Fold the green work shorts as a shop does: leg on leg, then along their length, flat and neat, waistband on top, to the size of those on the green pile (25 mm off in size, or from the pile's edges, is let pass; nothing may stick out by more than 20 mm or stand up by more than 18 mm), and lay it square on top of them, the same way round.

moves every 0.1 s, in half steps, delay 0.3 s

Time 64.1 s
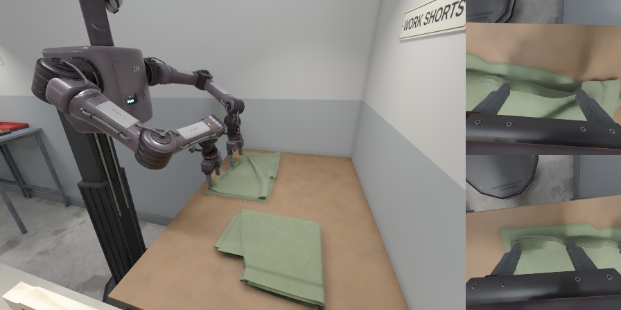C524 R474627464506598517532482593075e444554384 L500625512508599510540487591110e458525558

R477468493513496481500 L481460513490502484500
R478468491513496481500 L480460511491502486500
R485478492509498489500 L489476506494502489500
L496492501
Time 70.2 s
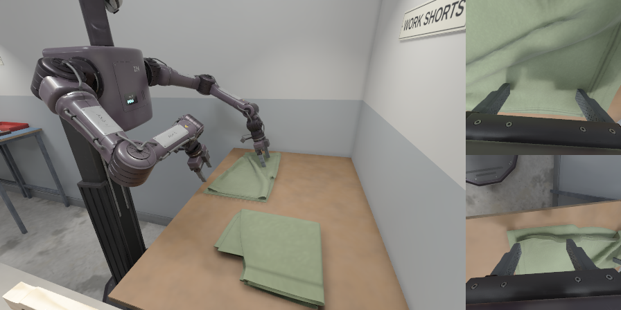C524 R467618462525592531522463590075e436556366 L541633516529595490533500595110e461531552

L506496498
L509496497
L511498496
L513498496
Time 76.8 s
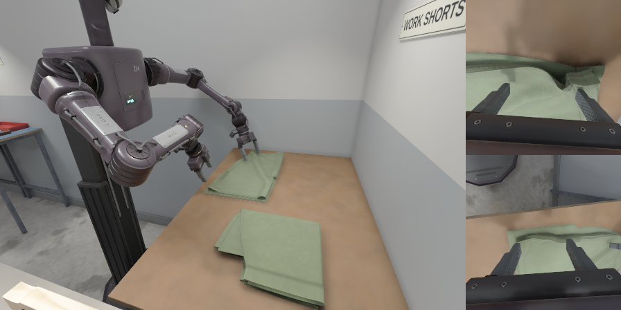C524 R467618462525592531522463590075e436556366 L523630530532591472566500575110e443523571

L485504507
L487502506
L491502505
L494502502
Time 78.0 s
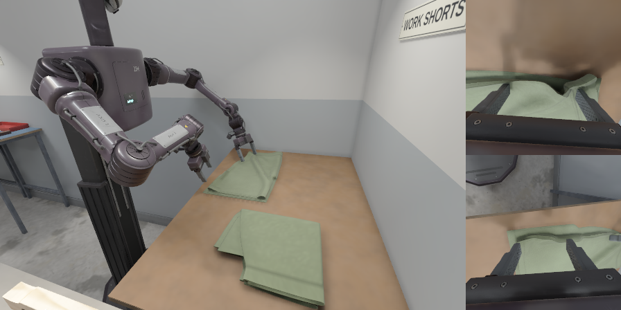C524 R467618462525592531522463590075e436556366 L519633533532591472566500575110e440523573

L496470493
L495470491500498500500
L491472486500496500500
L485474475500494500500
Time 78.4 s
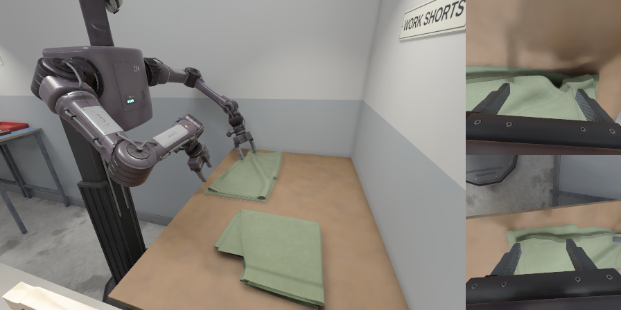C524 R467618462525592531522463590075e436556366 L519629533532591472566500576110e439522574

L478478465500492500500
L472482454500490500500
L468486448500492500500
L470488449500494500500
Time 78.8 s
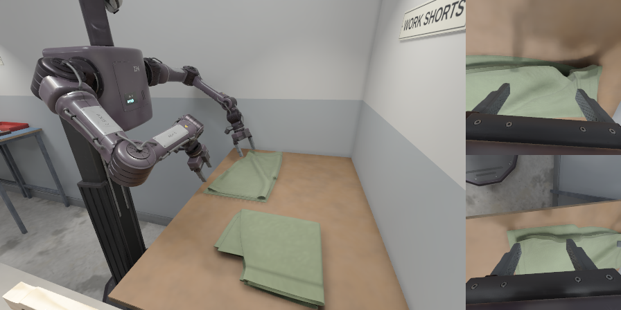C524 R467618462525592531522463590075e436556366 L517623529533591473563500578110e436520575

L475492458500494500500
L485496473
hold
L497498499
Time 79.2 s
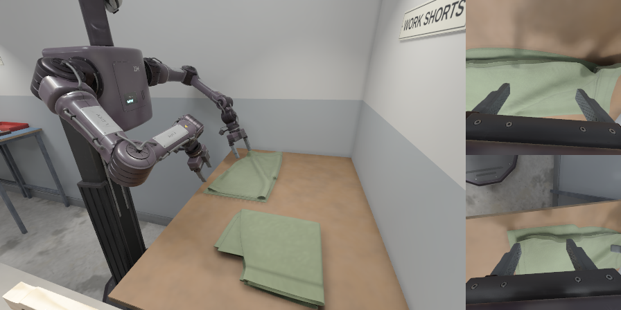C524 R467618462525592531522463590075e436556366 L511621519534591476558500582110e435520576

hold
L502498499
L521498495503496501500
L541498490503490503500
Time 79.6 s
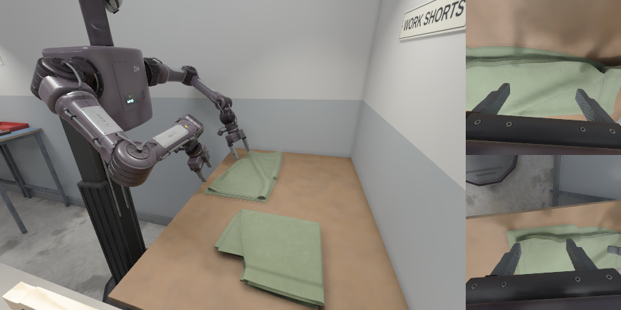C524 R467618462525592531522463590075e436556366 L510621517534591476557500582110e435520576

L548500492503488503500e546506474
L546502493503488503500
L544502494503488503500
L540502493503488503500
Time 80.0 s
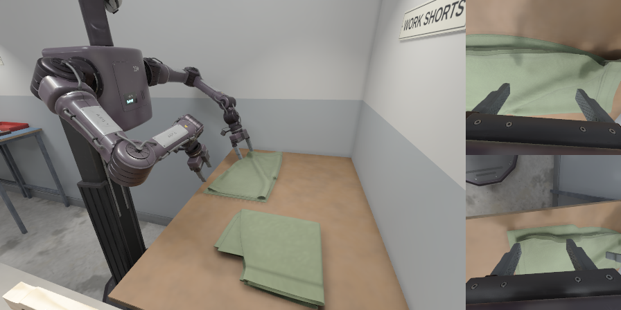C524 R467618462525592531522463590075e436556366 L516621516534592479553500585110e439521573

L536502494505488503500
L534504495505488503500
L532504496503490503500
L528506497503492503500
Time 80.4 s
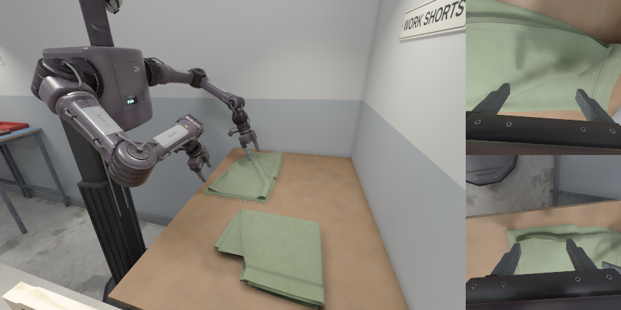C524 R467618462525592531522463590075e436556366 L526622515533593484545499589110e448523567

L527510497501492502500
L527514497501494502500
L524518496501494502500
L520522496499494503500
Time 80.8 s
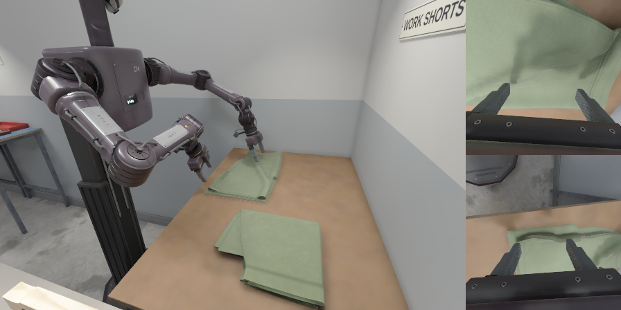C524 R467618462525592531522463590075e436556366 L534624514532594489538498592110e455525561

L516522497499496503500
L512518498499496503500
L508514497
L503512497
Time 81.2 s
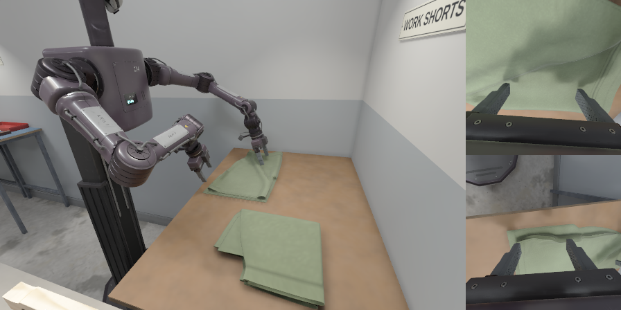C524 R467618462525592531522463590075e436556366 L539629514530595490534499594110e460528555

L501510497
L499508498
L501504497
L505500496
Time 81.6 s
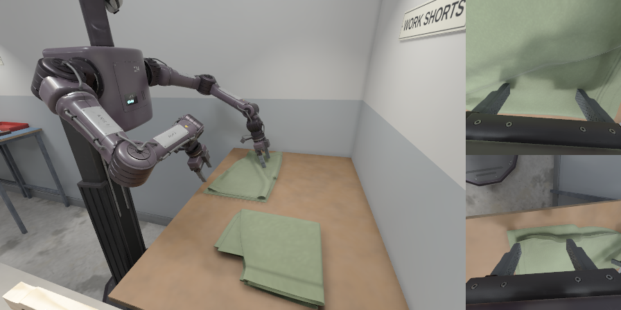C524 R467618462525592531522463590075e436556366 L541632513529595490533500595110e462531552

L509498495
L511498494
L513498494
L515498493
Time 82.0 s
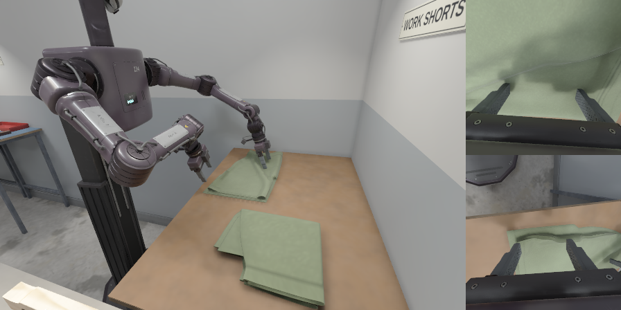C524 R467618462525592531522463590075e436556366 L542633513529595490533500595110e462531550

L516498492
L514496491
L512498492
L511498494
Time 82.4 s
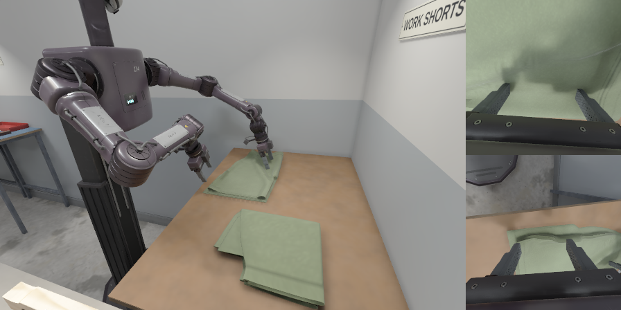C524 R467618462525592531522463590075e436556366 L545634512529595490533500595110e464532547

L507498496
L505498496
hold
hold
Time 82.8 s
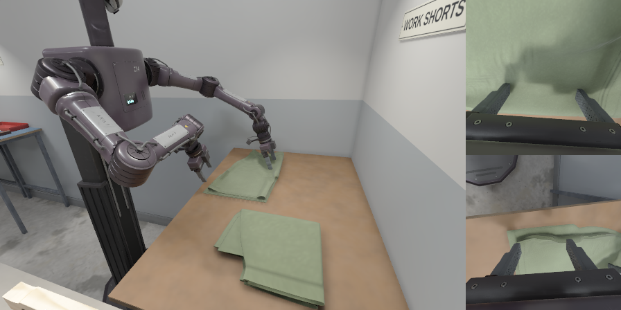C524 R467618462525592531522463590075e436556366 L549633510529595490533500595110e466533543

hold
L497488499
L499476498
L499474498e508484497
L495476497
